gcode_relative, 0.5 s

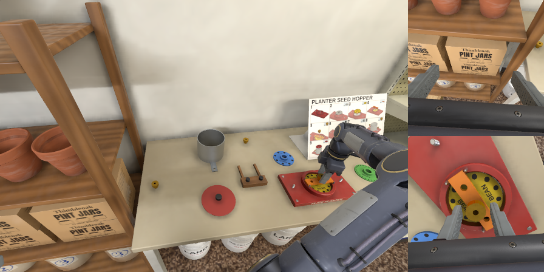R 285 -674 939, 0 0 -100, -72 69 0, 42. L 329 341 1138, 80 -17 -57, -23 -97 -4, 110. Base. Camera 48 -36 1548, 70 -31 -64, -41 -91 0

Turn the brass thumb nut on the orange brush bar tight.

T1 G91 G1 X-0.2 Y0.2 Z-0.2 A0.0 B0.0 C0.2 S0.4
